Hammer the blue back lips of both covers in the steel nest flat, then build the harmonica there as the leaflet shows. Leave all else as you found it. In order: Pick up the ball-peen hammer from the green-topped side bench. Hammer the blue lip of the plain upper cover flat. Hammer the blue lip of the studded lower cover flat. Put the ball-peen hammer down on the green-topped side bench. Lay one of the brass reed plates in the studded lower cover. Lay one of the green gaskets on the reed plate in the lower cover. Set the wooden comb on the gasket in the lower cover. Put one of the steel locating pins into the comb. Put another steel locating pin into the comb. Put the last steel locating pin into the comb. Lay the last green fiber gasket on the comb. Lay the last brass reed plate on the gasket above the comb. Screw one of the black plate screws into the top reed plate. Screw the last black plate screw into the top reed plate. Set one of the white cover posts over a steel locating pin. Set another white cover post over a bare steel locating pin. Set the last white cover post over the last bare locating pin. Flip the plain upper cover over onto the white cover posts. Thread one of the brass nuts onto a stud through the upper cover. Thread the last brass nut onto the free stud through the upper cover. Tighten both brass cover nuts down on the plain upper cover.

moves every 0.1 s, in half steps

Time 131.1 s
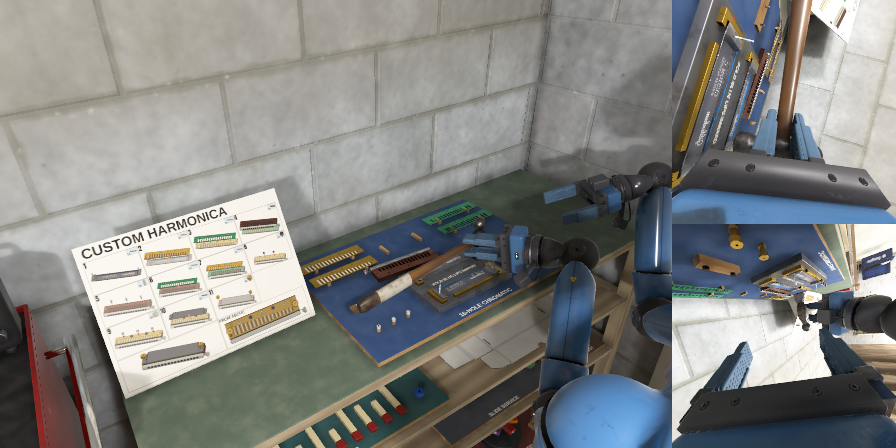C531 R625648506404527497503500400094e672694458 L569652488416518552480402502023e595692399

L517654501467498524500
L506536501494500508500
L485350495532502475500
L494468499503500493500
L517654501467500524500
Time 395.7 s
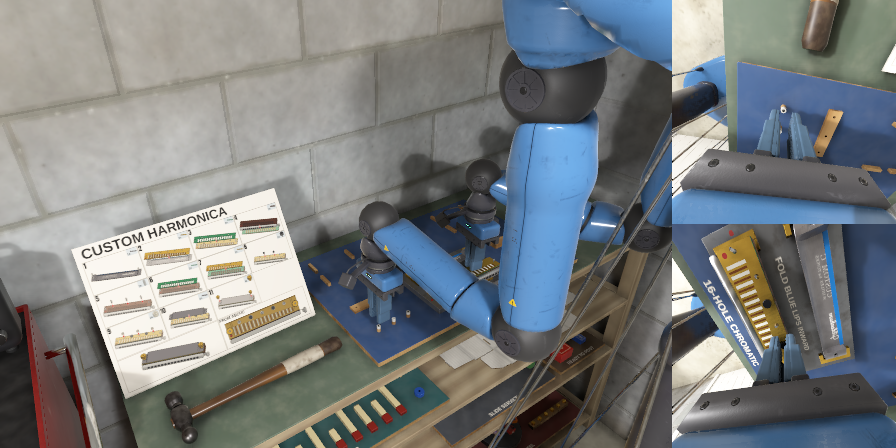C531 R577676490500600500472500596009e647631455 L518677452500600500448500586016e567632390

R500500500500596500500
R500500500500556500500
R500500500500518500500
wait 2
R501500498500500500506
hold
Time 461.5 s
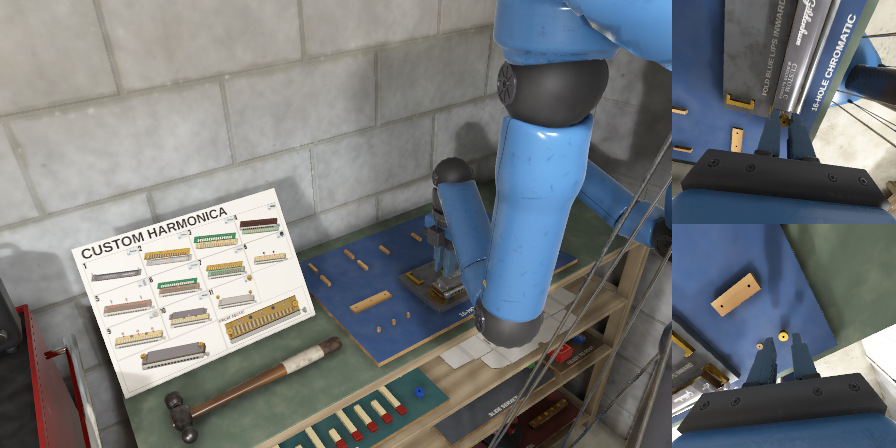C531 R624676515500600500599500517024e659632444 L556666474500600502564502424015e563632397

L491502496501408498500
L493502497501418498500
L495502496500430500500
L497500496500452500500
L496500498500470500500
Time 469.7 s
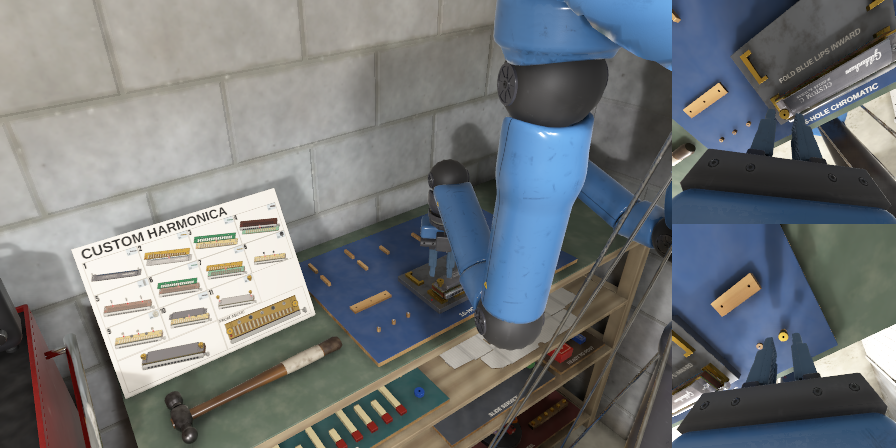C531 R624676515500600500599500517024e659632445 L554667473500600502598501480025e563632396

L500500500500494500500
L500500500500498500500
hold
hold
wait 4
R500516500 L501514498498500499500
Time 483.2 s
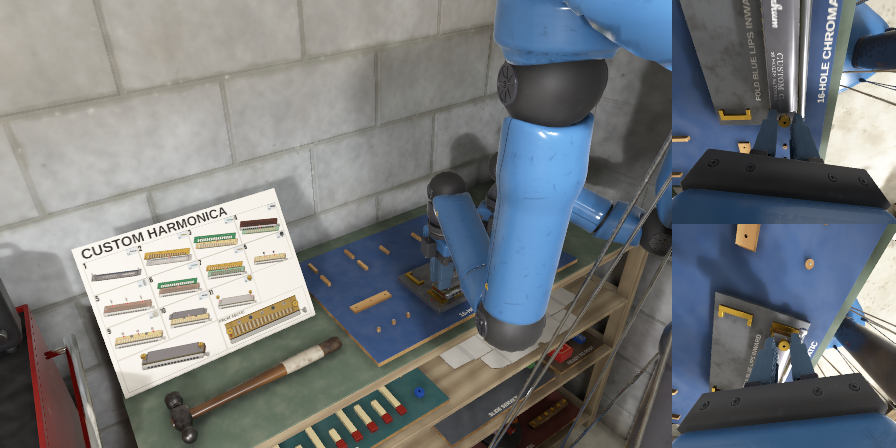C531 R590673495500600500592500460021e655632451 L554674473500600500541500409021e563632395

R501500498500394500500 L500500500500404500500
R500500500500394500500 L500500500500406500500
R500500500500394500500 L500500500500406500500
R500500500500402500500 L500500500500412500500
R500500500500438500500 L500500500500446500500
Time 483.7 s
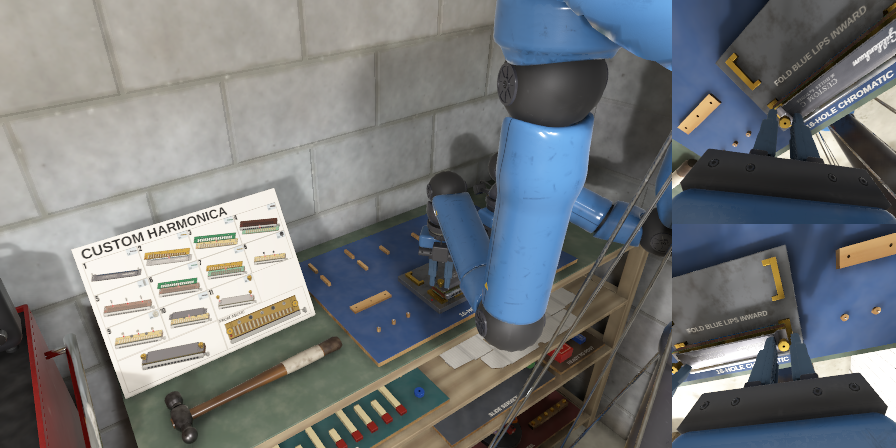C531 R590673495500600500583500555021e655632451 L554674473500600500597500475021e563632396

L500500500500482500500
hold
R500498500500500500495 L501498498502500501495
hold
L500500500500500500500
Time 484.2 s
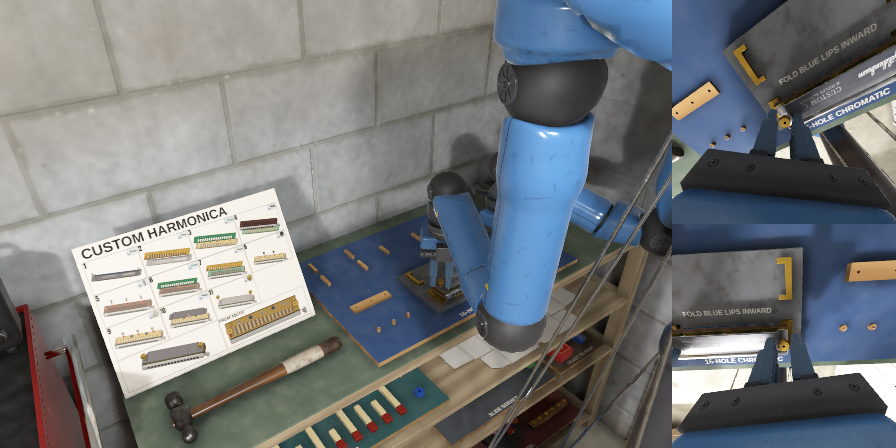C531 R590673495500600500578500563021e655632451 L554674473500600500599500483021e563632395

hold
hold
R500500500500500500495 L500500500500500500495
hold
hold
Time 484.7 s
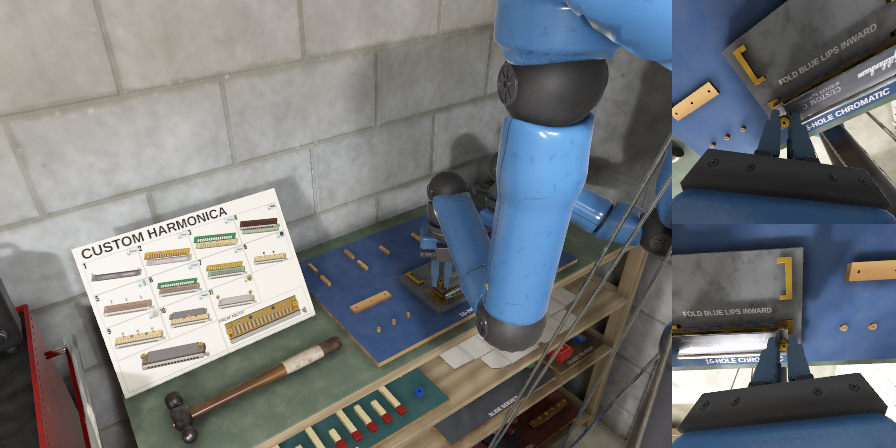C531 R590673495500600500578500563015e655632451 L554674473500600500599500483015e563632395

R500500500500508500500 L500500500500506500500
R500500500500546500495 L500500500500540500495
R500500500500586500500 L500500500500576500500
R500500500500602500500 L500500500500592500500
R500500500500604500500 L500500500500594500500
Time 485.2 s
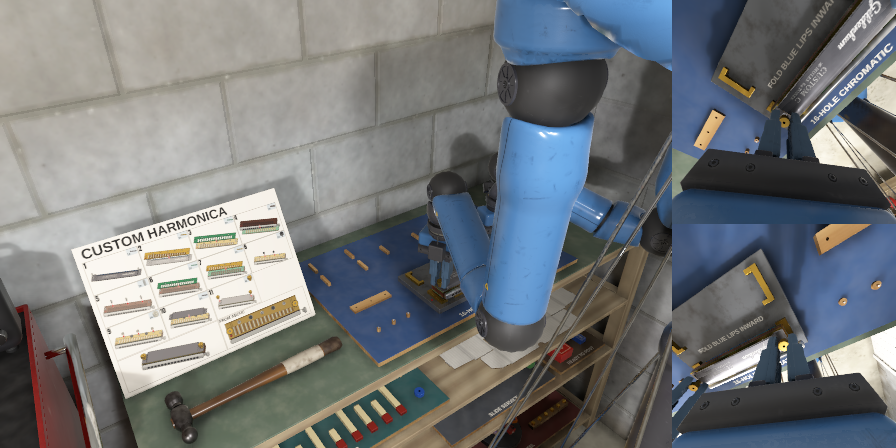C531 R590673495500600500599500514014e655632451 L554674473500600500579500439015e563632395

R500500500500606500500 L500500500500596500500
R500500500500606500500 L500500500500596500500
R500500500500606500500 L500500500500594500500
R500500500500606500500 L501500498500594500500
R500500500500606500500 L501500498500594500500
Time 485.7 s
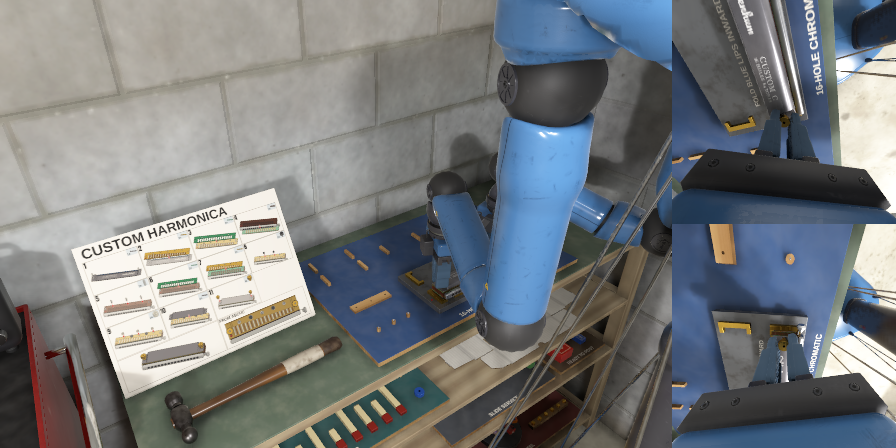C531 R590673495500600500564500423014e655632451 L554674473500600500501500400014e563632395

R500500500500606500500 L501500498500596500500
R500500500500606500500 L500500500500596500500
R500500500498606499500 L500500500500596500500
R500500500498606499500 L500500500500594500500
R500500500500606500500 L500500500500594500500
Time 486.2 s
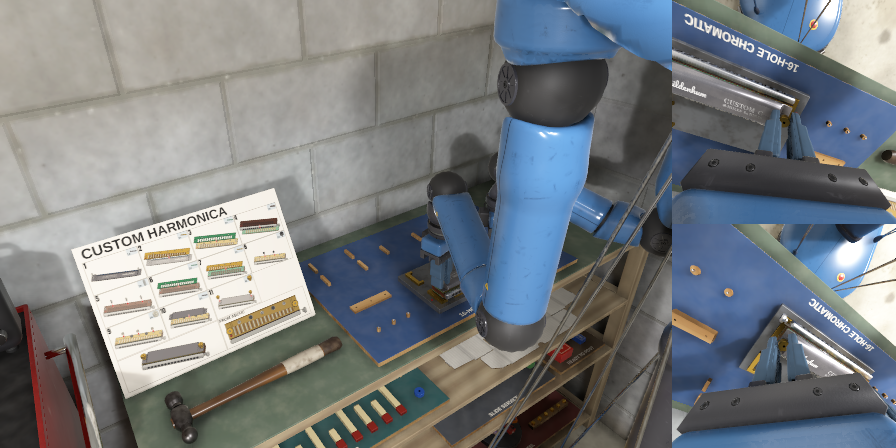C531 R590673495500600500478500402014e655632451 L554674473500600500427500432014e563632395

R500500500500606500500 L500500500500594500500
R500500500500608500500 L500500500500596500500
R500500500500608500500 L500500500500596500500
R500500500500606500500 L498500499500594500500
R500500500500606500500 L498500499500594500500
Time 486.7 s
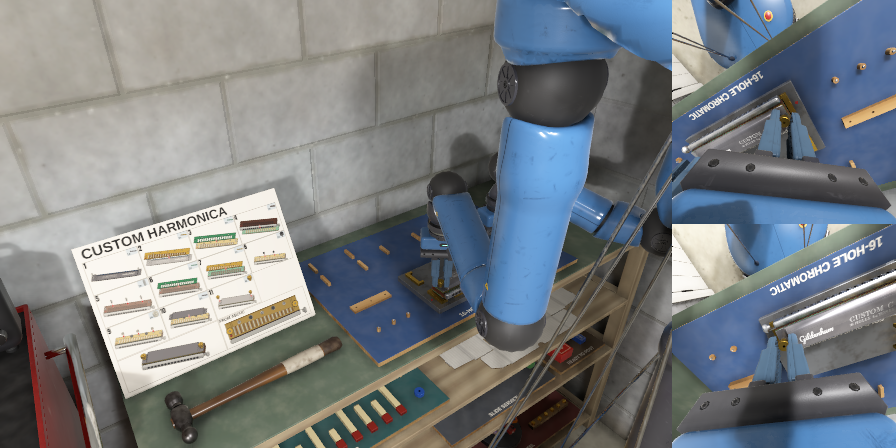C531 R590673495500600500405500468014e655632451 L554674473500600500401500515014e563632395

R500500500500606500500 L498500499500594500500
R502500501500606500500 L498500499500596500500
R502500501500606500500 L498500499500596500500
R502500501500606500500 L498500499502594501500
R502500501500606500500 L498500499502594501500
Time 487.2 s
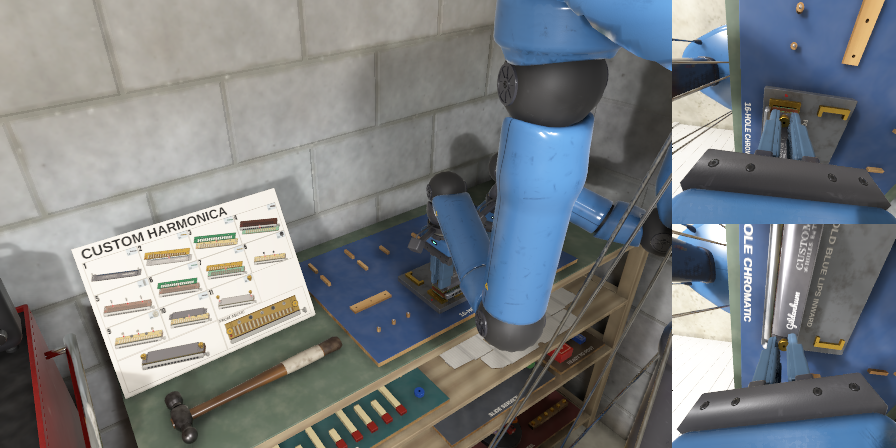C531 R590673495499600500430500571014e655632451 L554674473501600500460500592015e563632395

R502500501500606500500 L498500499499594502500
R502500501500606500500 L498500499499594502500
R502500501500606500500 L498500499500594500500
R502500501499600497500 L498500499500588500500
R502500501499562497500 L498500499502556501500
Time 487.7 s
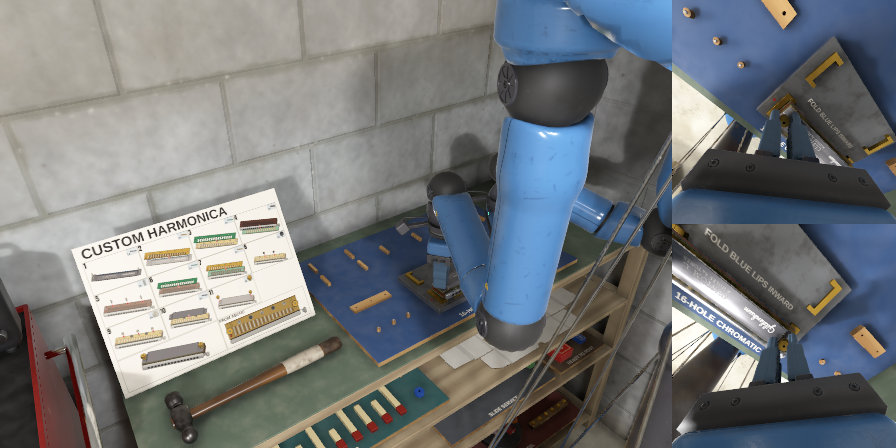C531 R590673495500600500521500598014e655632451 L554674473501600500545500589014e563632395

R502500501500522500500
hold
hold
R502500501501498498510 L498500499499500502510
R502500501501498498507 L498500499499500502507
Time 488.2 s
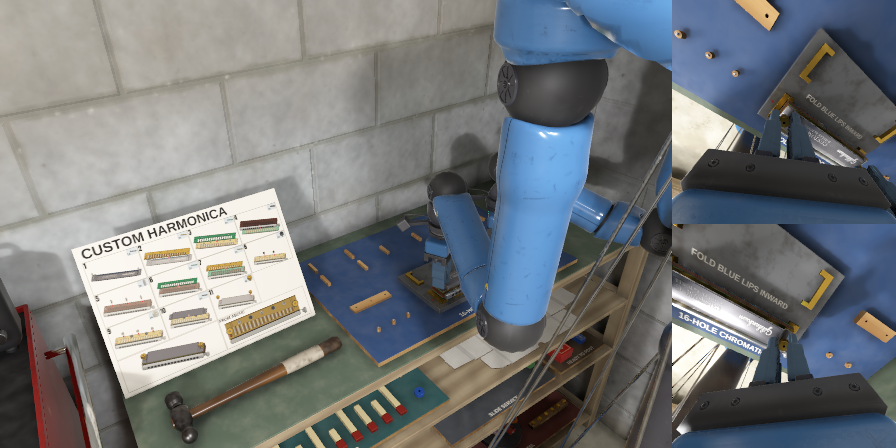C531 R590673495500600500531500595014e655632451 L554674473500600500554500584014e563632395

hold
L500500500500498500500
hold
hold
R500500500500492500500 L499498502500494500500
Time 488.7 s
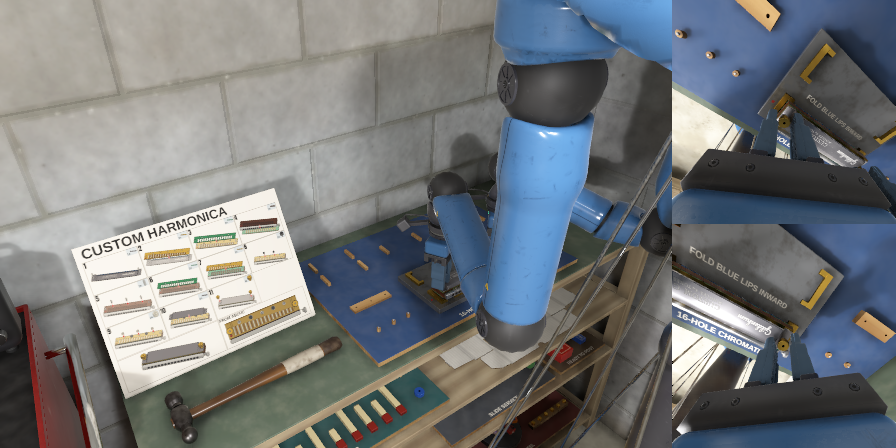C531 R590673495500600500530500596021e655632451 L554674473500600500552500585021e563632395

R498500499500454500500 L500498500500460500500
R498498499500414500500 L500500500500424500500
R500498500500398500500 L500500500500408500500
R500500500500394500500 L500500500500404500500
R501500498500394500500 L500500500500404500500
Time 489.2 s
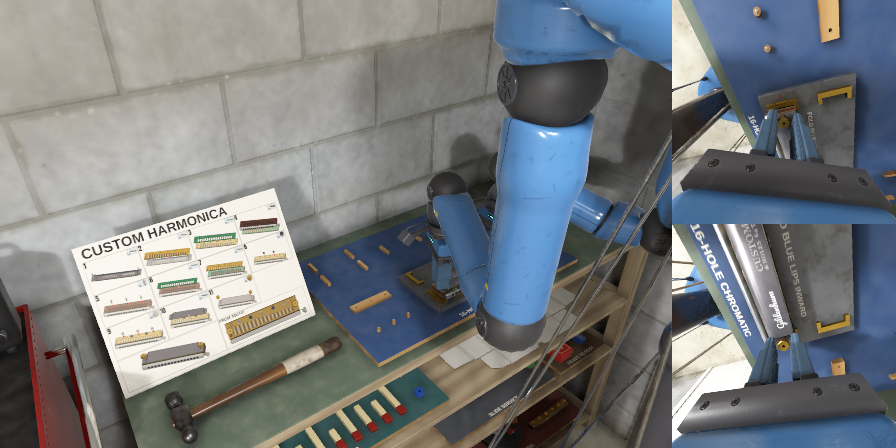C531 R590673495500600500449500586021e655632451 L554674473500600500480500598021e563632395

R501500498500394500500 L500500500500406500500
R500500500500394500500 L500500500500406500500
R500500500500394500500 L500498500500404500500
R500500500500394500500 L500498500500404500500
R500500500500392500500 L500500500500406500500
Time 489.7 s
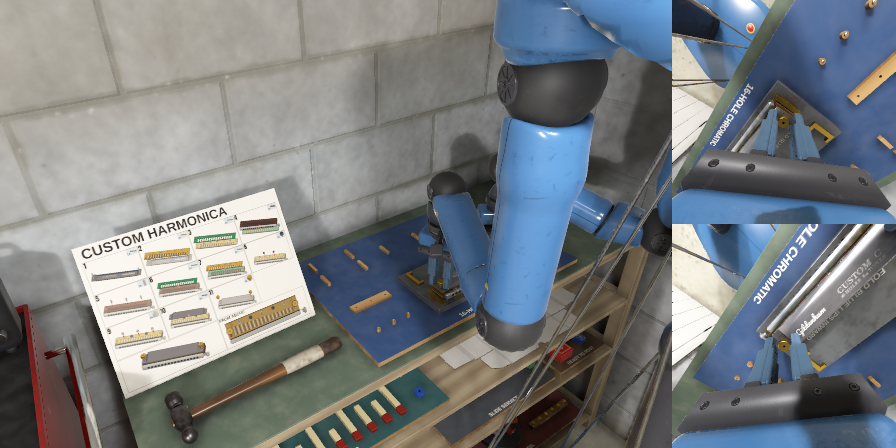C531 R590673495500600500400500501021e655632451 L554674473500600500410500544021e563632395

R500498500500394500500 L501500498500406500500
R500498500500394500500 L501500498500404500500
R500500500500394500500 L500500500500404500500
R500500500500394500500 L500500500500406500500
R500500500500394500500 L500498500500406500500
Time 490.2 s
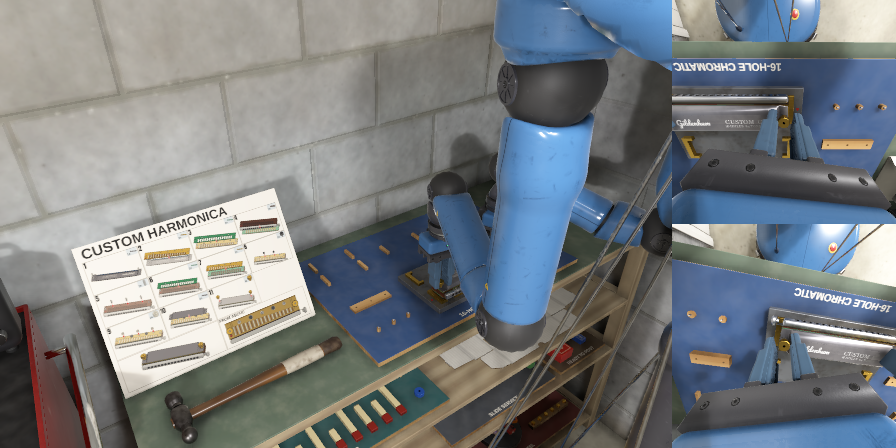C531 R590673495499600500446500416021e655632451 L554674473500600500410500456021e563632395

R500500500500394500500 L500500500501406498500
R500500500501394498500 L500500500501406498500
R500498500501394498500 L500500500500404500500
R500498500500394500500 L500498500500404500500
R500500500499394502500 L500500500500406500500
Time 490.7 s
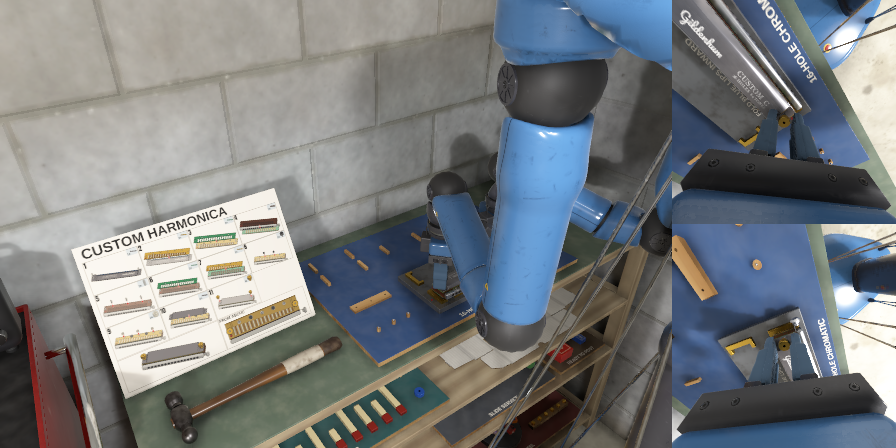C531 R590673495500600500544500410021e655632451 L554674473500600500479500402021e563632395

R501500498500394500500 L500500500500406500500
R501500498502394501500 L500500500500406500500
R500500500500394500500 L500498500500404500500
R500500500500394500500 L501498498500404500500
R500500500500394500500 L500500500500406500500
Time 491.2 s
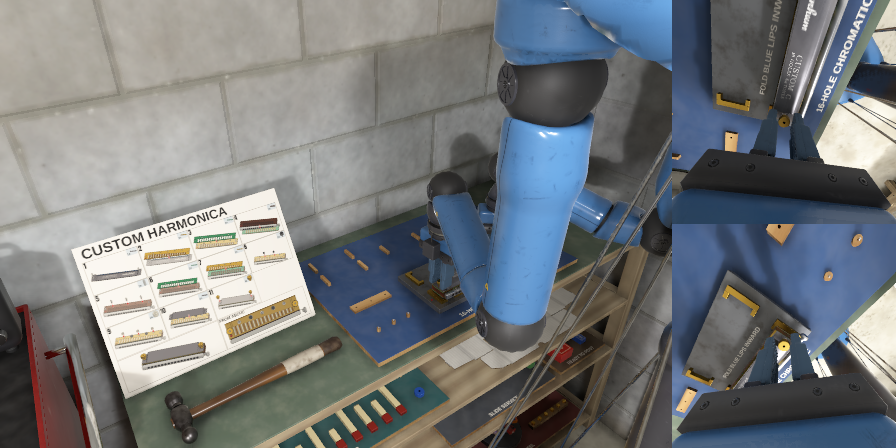C531 R590673495500600500599500490021e655632451 L554674473500600500565500424021e563632395

R500498500500394500500 L500500500500406500500
R500498500500394500500 L500500500500404500500
R500500500500402500500 L500500500500412500500
R500500500500438500500 L500500500500446500500
R500500500500478500500 L500500500500482500500
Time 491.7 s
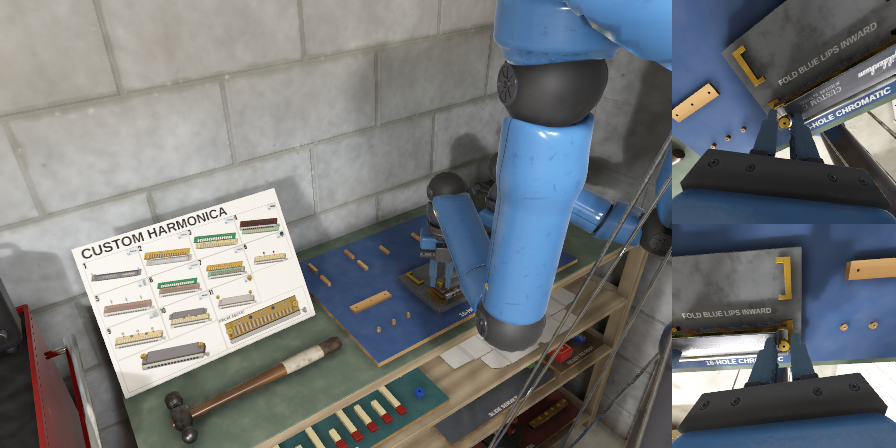C531 R590673495500600500579500562021e655632451 L554674473500600500598500482021e563632395

hold
R500500500500500500495 L500498500500500500495
hold
hold
R500498500500500500495
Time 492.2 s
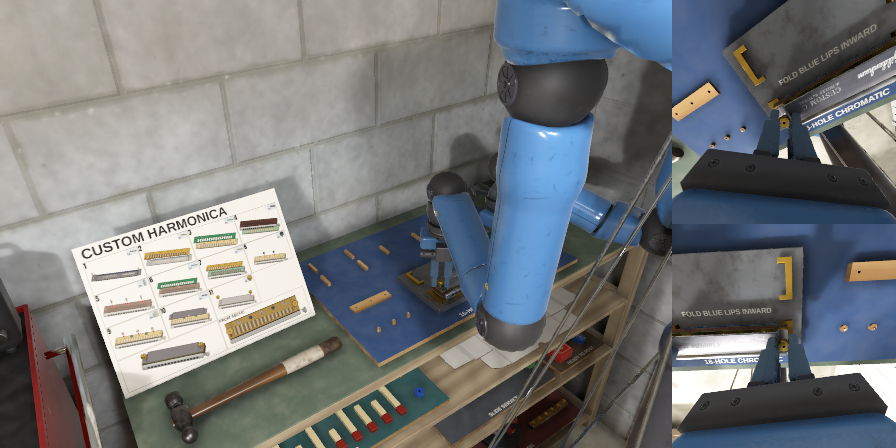C531 R590673495500600500578500563016e655632451 L554674473500600500599500483017e563632395

L500500500500500500495
hold
R502498501502508501500 L501500498500506500495
R502498501502546501495 L501500498500540500500
R501500498500586500500 L500500500500576500500
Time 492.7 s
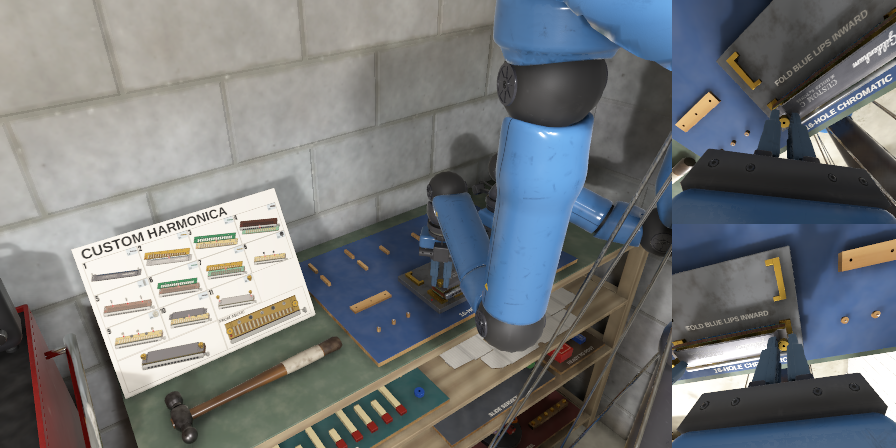C531 R590673495500600500590500543015e655632451 L554674473500600500593500463015e563632395

R501500498500604500500 L500500500500592500500
R500498500500606500500 L500500500500596500500
R502498501500606500505 L500500500500596500500
R502498501500606500500 L500500500500594500500
R502500501500606500500 L501500498500594500500
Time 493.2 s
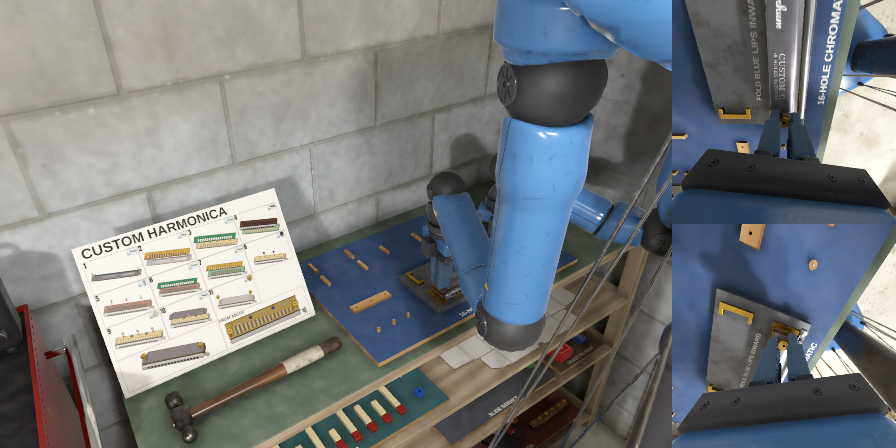C531 R590673495500600500589500455014e655632451 L554674473500600500536500407015e563632395

R502500501500606500500 L501500498500596500500
R502498501498606499500 L499500497500596500500
R502498501498606499500 L498500499500594500500
R503500499500606500500 L498500499500594500500
R503500499501608498500 L500500500500596500500
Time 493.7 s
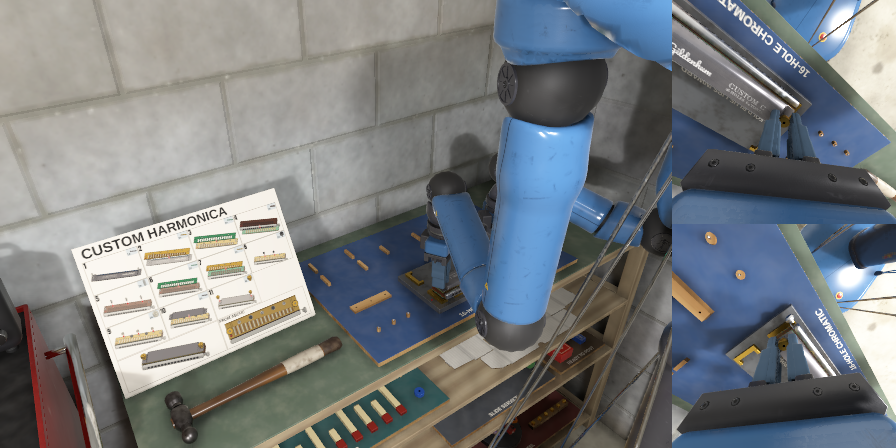C531 R590673495499600500498500400014e655632451 L554674473501600500441500419015e563632395

R502498501501608498500 L498500499499596502500
R502500501500606500500 L499500497502594501500
R500500500500606500500 L499500497500594500500
R500500500500606500500 L499500497499596502500
R500500500500606500500 L498500499499594502500
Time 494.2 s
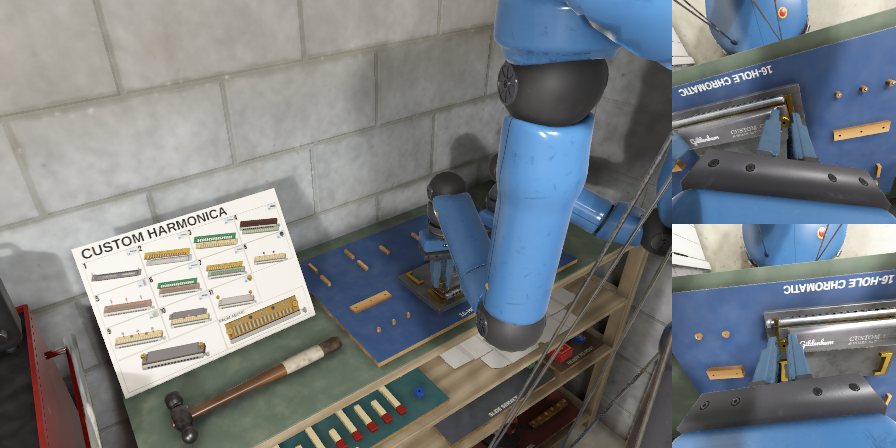C531 R590673495500600500420500441014e655632451 L554674473500600500401500488015e563632395

R500498500500606500500 L498500499500594500500
R500500500500606500500 L498500499500596500500
R500500500500606500500 L498500499500596500500
R500498500500606500500 L498500499500594500500
R500498500500606500500 L498500499500594500500
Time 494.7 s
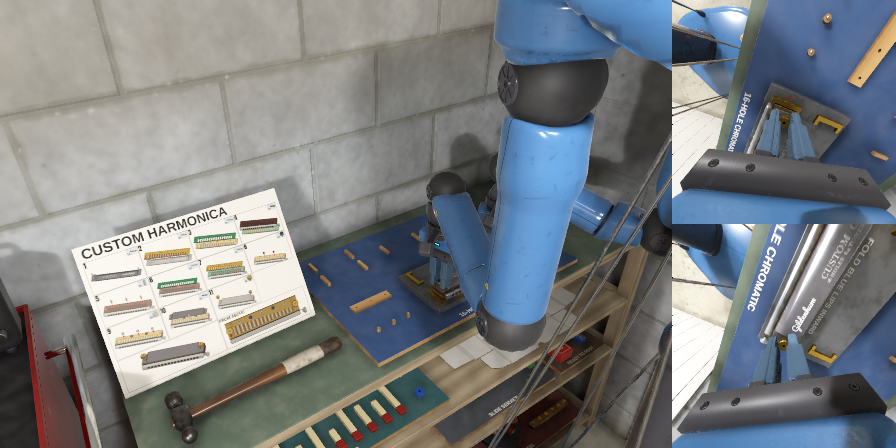C531 R590673495500600500411500546014e655632451 L554674473501600500436501577015e563632395

R500500500500606500500 L498500499502594501500
R500500500500606500500 L498500499502594501500
R500498500500606500500 L500500500499596502500
R500498500500606500500 L500500500499596502500
R500498500500606500500 L500500500500594500500
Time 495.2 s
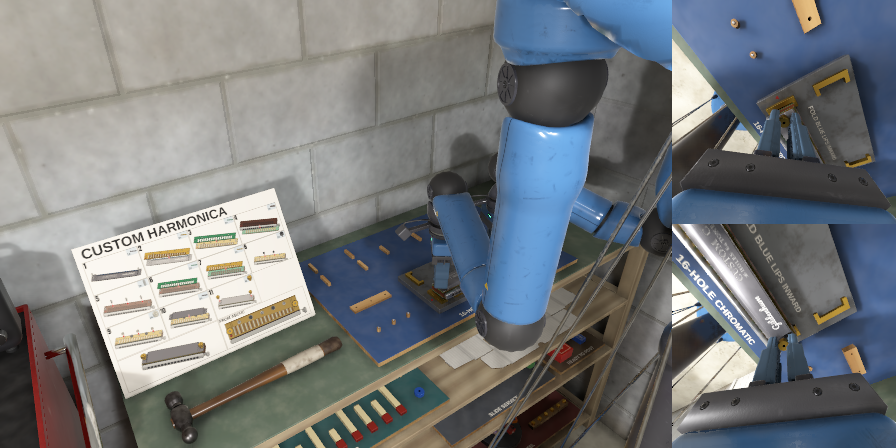C531 R590674495500600500493500600014e655632451 L554674473500600500522500598015e563632395

R500500500500600500500 L500500500500588500500
R500500500500562500500 L500500500500554500500
L498500499500518500500
R500498500500504500500
hold
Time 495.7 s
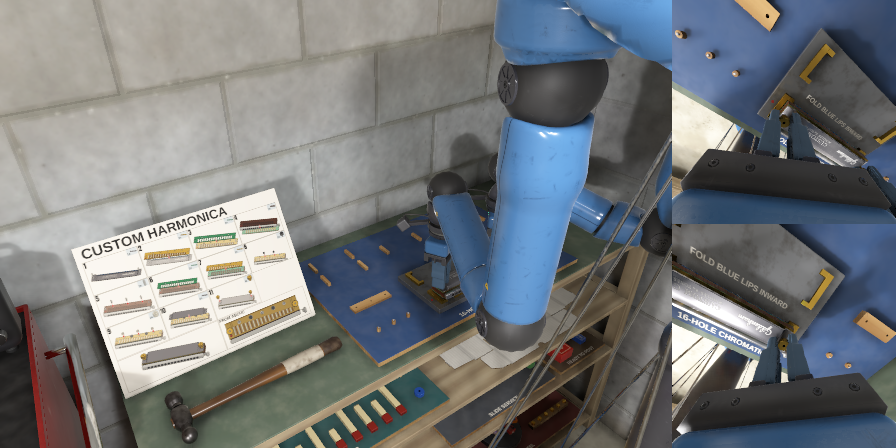C531 R590674495500600500531500595014e655632451 L554674473500600500553500585015e563632395

hold
R500500500500498500510 L500500500500500500510
R500500500500498500507 L500500500500500500506
R500498500500500500500
hold
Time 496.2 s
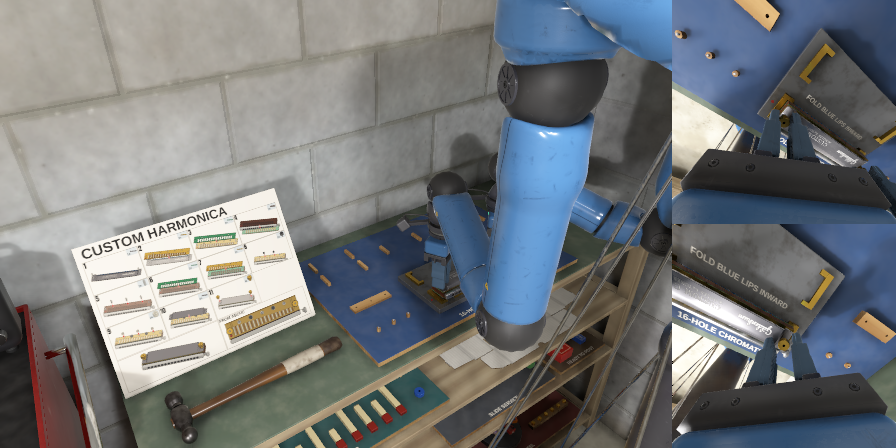C531 R590673495500600500530500595024e655632451 L554674473500600500553500585019e563632395

hold
hold
hold
hold
R500500500500492500500 L500500500500492500500
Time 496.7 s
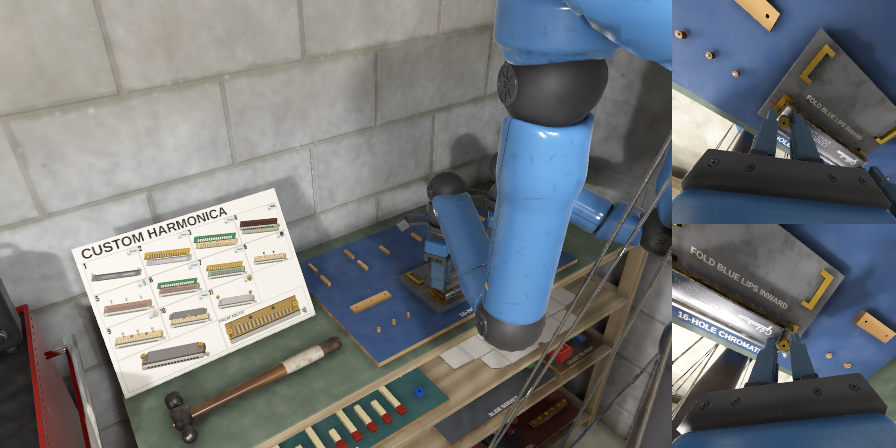C531 R590673495500600500529500596021e655632451 L554674473500600500552500585021e563632395

R500500500500456500500 L500500500500460500500
R500500500500416500500 L500500500500424500500
R500500500500398500500 L500500500500408500500
R500500500500392500500 L500500500500406500500
R501500498500392500500 L498500499500406500500
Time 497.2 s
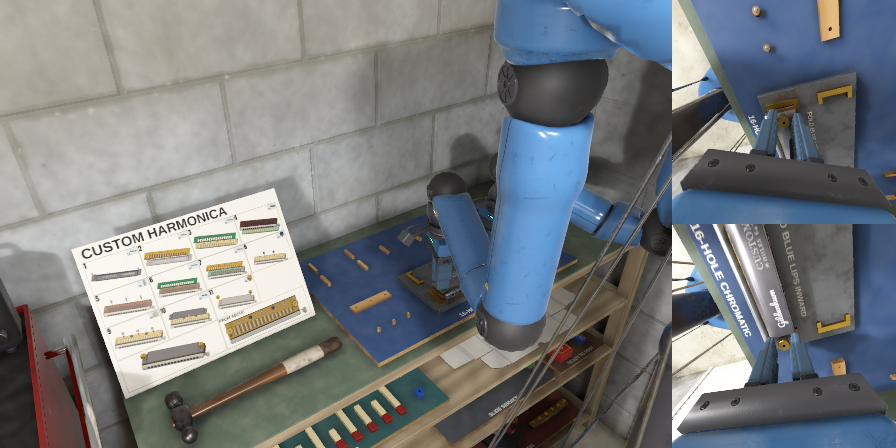C531 R590674495500600500448500586021e655632451 L554674473500600500480500598021e563632395

R501500498500394500500 L498500499500404500500
R500498500500394500500 L501500498500404500500
R500498500500394500500 L500500500500404500500
R500500500500394500500 L500500500500406500500
R500500500500394500500 L500500500500406500500
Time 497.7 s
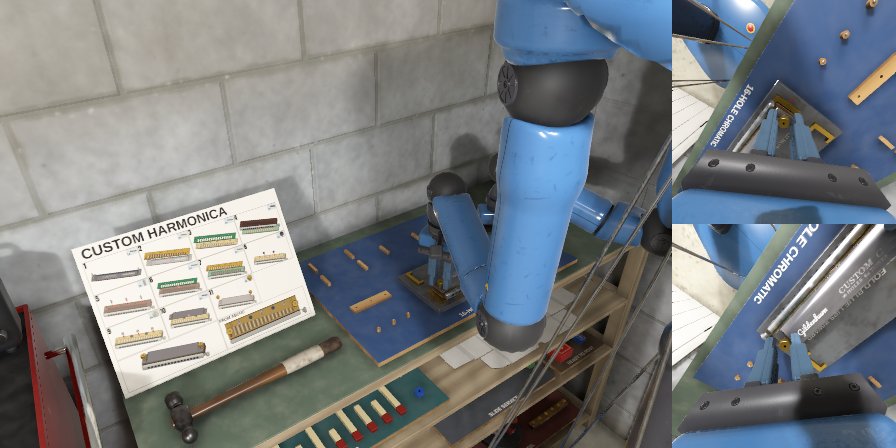C531 R590673495500600500401500512021e655632451 L554674473500600500415500553021e563632395

R500500500500394500500 L500500500500404500500
R500500500500394500500 L500500500500404500500
R500500500500394500500 L499500502500406500500
R500500500500394500500 L500500500500406500500
R500500500500394500500 L500500500500404500500
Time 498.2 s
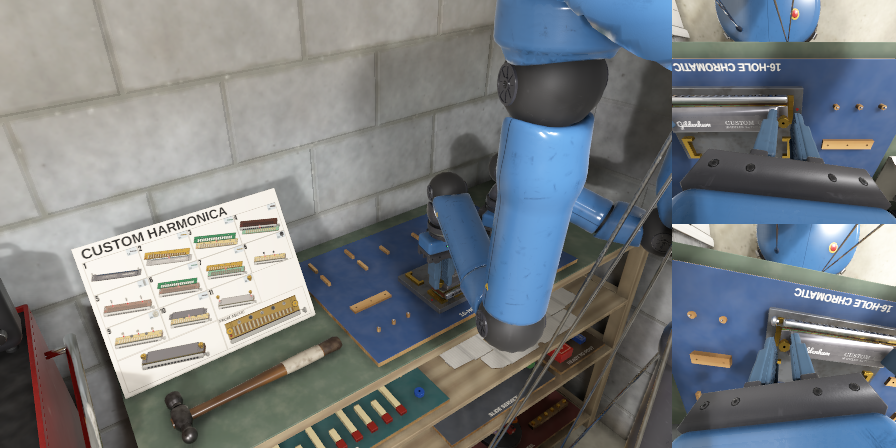C531 R590673495500600500446500416021e655632451 L554674473500600500410500457021e563632395

R500500500500394500500 L502500501500404500500
R500500500500392500500 L500500500500406500500
R500500500500392500500 L500500500500406500500
R500498500500394500500 L500500500500404500500
R500498500500394500500 L499500502500404500500
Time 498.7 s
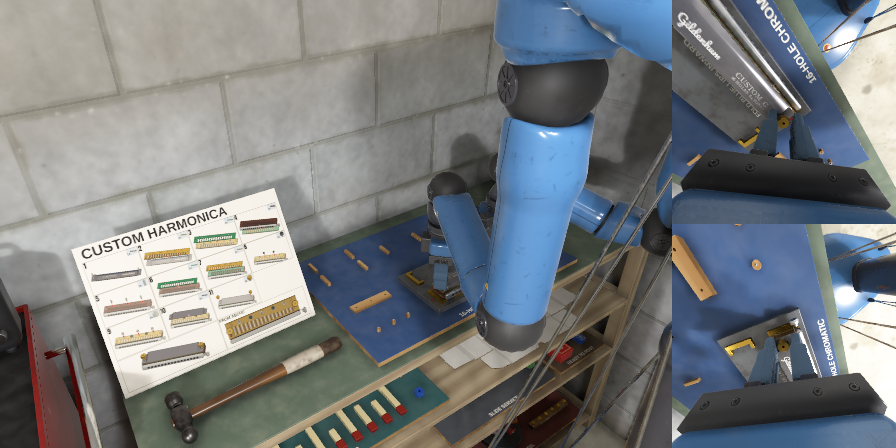C531 R590673495500600500544500410021e655632451 L554674473500600500479500402021e563632395

R500500500500394500500 L499500502500406500500
R500500500500394500500 L500500500500406500500
R500500500502394501500 L500500500500404500500
R500500500502394501500 L501500498500404500500
R500500500500394500500 L501500498500404500500
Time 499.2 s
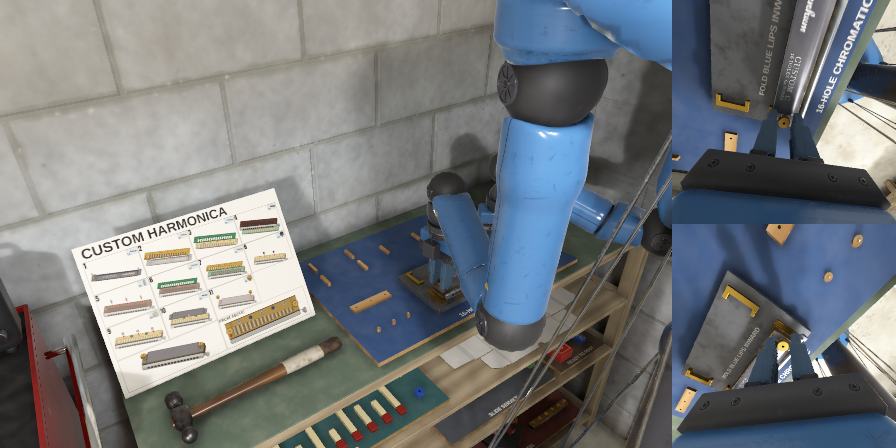C531 R590674495500600500599500490021e655632451 L554674473500600500565500424021e563632395

R500498500500394500500 L498500499500406500500
R500498500500394500500 L498500499500406500500
R500500500500402500500 L500500500500412500500
R500500500500440500500 L500500500500446500500
R500500500500480500500 L500500500500482500500
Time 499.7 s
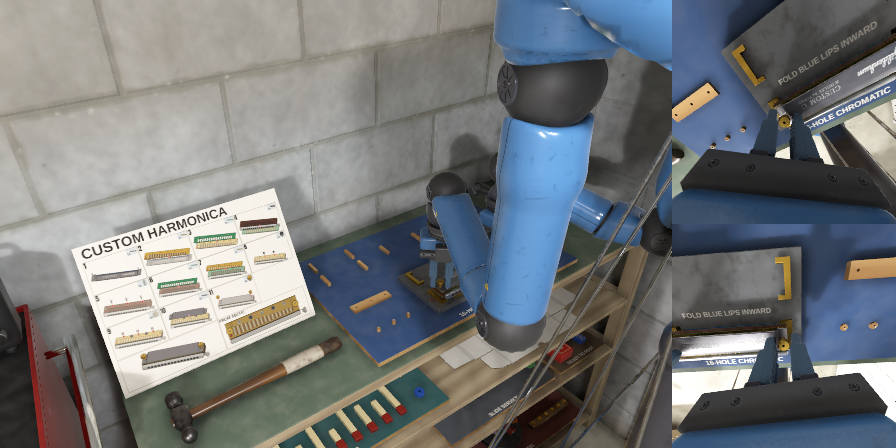C531 R590673495500600500578500562021e655632451 L554674473500600500599500483021e563632395

R500500500500496500500
R500500500500500500495 L502500501500500500495
hold
L500500500
hold
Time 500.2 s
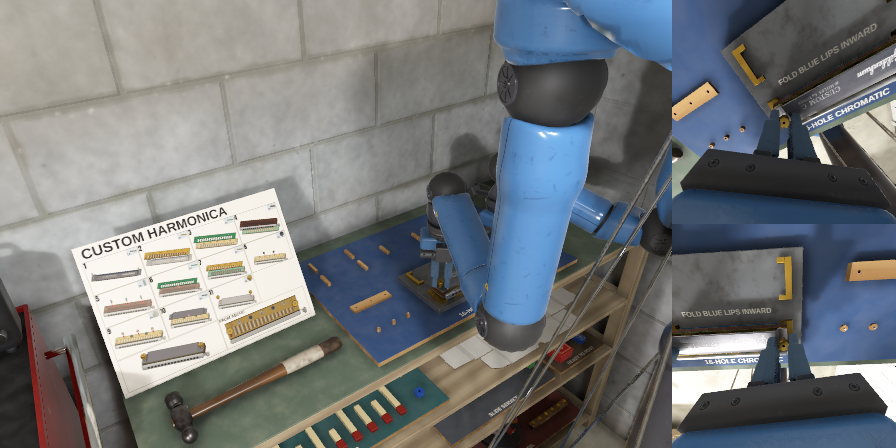C531 R590674495500600500578500563016e655632451 L554674473501600500599499483016e563632395

R500500500500500500495 L500500500500500500495
hold
R500500500500508500500 L500500500500506500500
R500500500500544500500 L500500500500540500500
R500500500500584500495 L500500500500576500495
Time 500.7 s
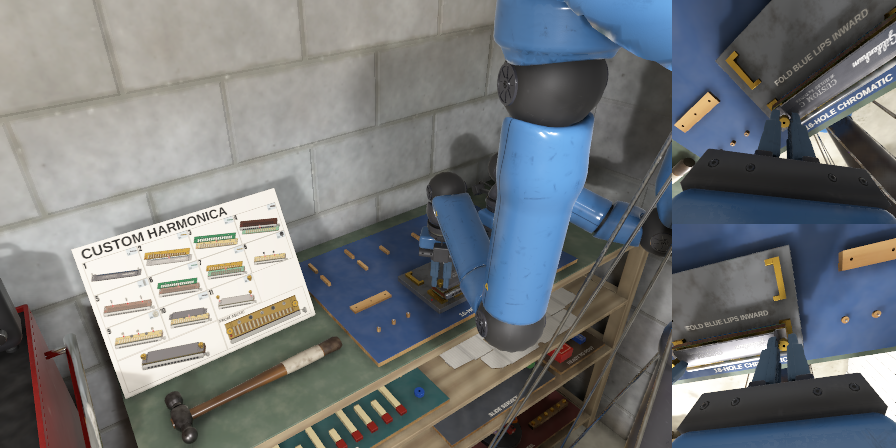C531 R590674495500600500590500543015e655632451 L554674473500600500593500463015e563632395

R500500500500602500500 L500500500500592500500
R500500500500606500500 L500500500500596500500
R500500500500606500505 L500500500502596501500
R502500501500608500500 L500500500500596500500
R502500501500608500500 L500500500500594500500
